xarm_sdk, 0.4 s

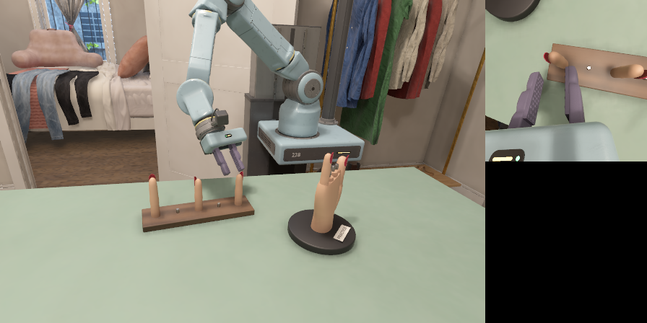R 471 -337 895, 63 31 -71, 44 -90 0, 29. Camera 1066 -439 1178, -89 21 -40, 21 98 4
arm.set_servo_cartesian([470.6, -336.5, 894.7, 179.6, -44.7, 26.3])
arm.set_gripper_position(344)

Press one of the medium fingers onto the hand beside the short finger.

arm.set_servo_cartesian([489.4, -324.5, 870.4, 180.0, -44.8, 24.1])
